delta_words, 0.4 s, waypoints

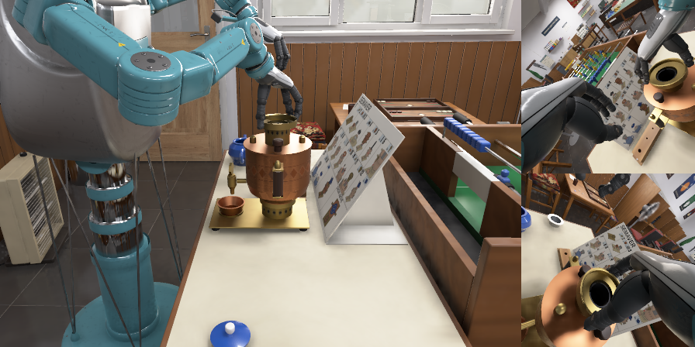R 37 263 936, 2 100 2, 78 -3 62, 88, tips 15 -4 125, 24 101 126, 6 98 126. L 23 173 1110, 8 100 -3, -92 9 39, 26, tips 15 -26 124, 23 -67 126, 6 -68 125. Base. Camera 529, 0 40 92, 100 1 0

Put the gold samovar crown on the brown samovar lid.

R right 0 close 14t500507501i499497501m500496500 L left 5 down 12 away 12 close 1t500500500i500501500m500501500 B500500500
